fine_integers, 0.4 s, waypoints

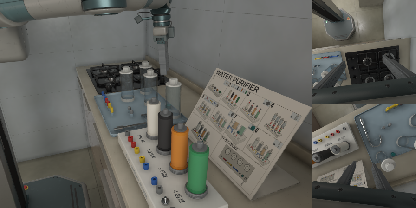R 619 -332 269, 6 -4 -100, 52 85 -1, 54. L 381 415 451, 0 0 -100, 0 100 0, 128. Base. Camera 239 -1180 532, 34 85 -40, 93 -38 -1
61926,-33226,26907,8337,29610,-390,5391,38133,41464,45149,23,-31397,-19,12800,0,0,0

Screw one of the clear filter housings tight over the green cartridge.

69707,-24367,26000,8174,30307,46,5391,38128,41525,45159,24,-31412,-12,12800,6,10,2
